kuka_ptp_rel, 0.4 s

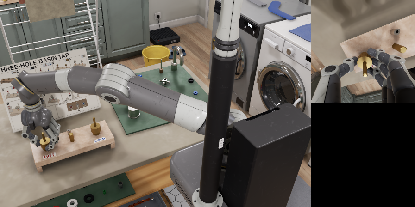R joints -61 59 -30 58 4 81 126, 546 526 100, 0 0 -100, -42 -91 0, 35, tips 0 -26 175, 30 20 176, 0 32 179, -30 20 176. Torso joints 814. Base. Camera -552 558 1054, 71 -35 -61, -45 -89 -2

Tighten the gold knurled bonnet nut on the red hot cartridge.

PTP_REL {A1 -3.00, A2 1.61, A3 -7.28, A4 0.32, A5 5.88, A6 1.87, A7 29.27}
GRIP(19.8)
SET_thumb({thumb_x 0.0, thumb_y 1.1, thumb_z -0.1})
SET_middle({middle_x 0.0, middle_y -1.0, middle_z 0.0})
SET_ring({ring_x 0.0, ring_y -0.9, ring_z 0.0})
